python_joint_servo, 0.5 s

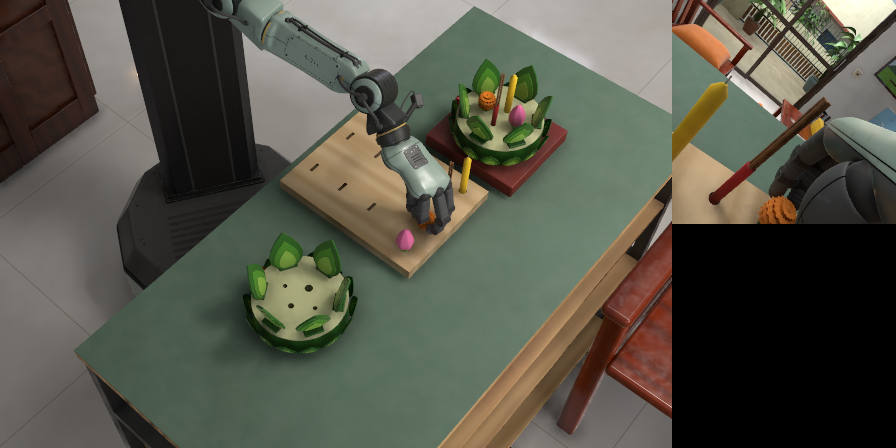R joints -38 13 70 -26 -39 26, 598 347 56, 24 -3 -97, 89 41 21, 30, tips 20 30 150, 31 79 151, 8 80 150, -13 48 80. Torso joints 828. Base. Camera 1549 -83 1480, -56 15 -81, 27 96 -1
arm.servo_j([-0.668, 0.222, 1.230, -0.452, -0.674, 0.449])
arm.gripper.move(0.030)
arm.move_thumb(0.020, 0.030, 0.150)
arm.move_index(0.031, 0.079, 0.151)
arm.move_middle(0.008, 0.080, 0.150)
arm.move_ring(-0.013, 0.048, 0.080)
torso.move(0.828)
base.move(0.000, 0.000, 0.000)

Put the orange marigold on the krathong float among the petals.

arm.servo_j([-0.668, 0.215, 1.267, -0.436, -0.702, 0.428])
arm.gripper.move(0.013)
arm.move_thumb(0.020, 0.048, 0.145)
arm.move_index(0.030, 0.071, 0.148)
arm.move_middle(0.008, 0.073, 0.148)
arm.move_ring(-0.014, 0.049, 0.074)
